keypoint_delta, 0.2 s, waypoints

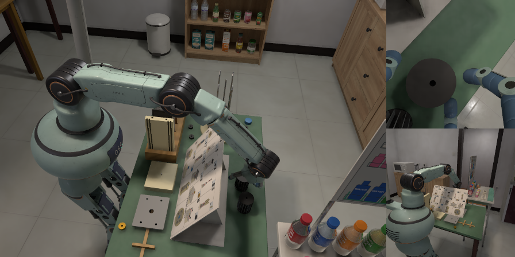R 248 974 692, 1 90 44, 99 -6 11, 70, tips 0 -73 147, 23 13 146, -26 15 147. Base. Camera 1041, 2 72 70, 100 -3 0

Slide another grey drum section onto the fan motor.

R500501500506499500494500500t500509501i497498501m504498501 B500500500
